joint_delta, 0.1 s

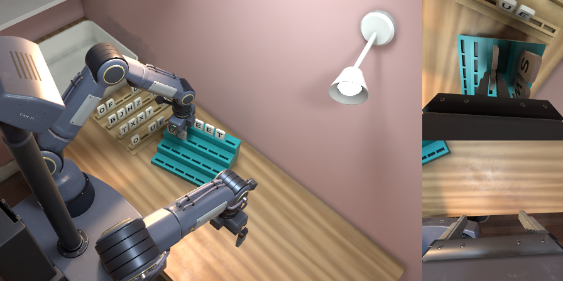R joints 4 -15 -8 126 -24 67 -3, 260 -321 281, 0 0 -100, 0 -100 0, 110. L joints -30 52 -21 89 -3 47 122, 509 72 123, 0 0 -100, 97 24 0, 14. Torso joints 528. Base. Camera -168 -573 1342, 48 36 -80, 66 -75 6

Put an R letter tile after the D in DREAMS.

L500500500500500499500507 B500500500
